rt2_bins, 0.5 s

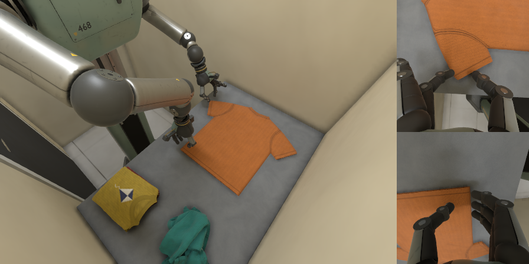R 346 51 71, 0 0 -100, -100 2 0, 33, tips 0 -26 145, 23 24 147, 0 24 147, -23 24 147. L 249 358 56, 46 0 -89, 0 -100 0, 33, tips 0 27 145, 23 -101 131, 0 -24 146, -23 -101 131. Base. Camera 692 -236 785, -39 42 -82, 75 66 -2

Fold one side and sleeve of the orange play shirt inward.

0 126 128 123 127 129 133 188 128 128 128 128 128 128 128 128 128 128 128 128 128 128 127 128 128 128 188 128 128 128 128 128 128 128 128 128 128 128 128 128 128 128
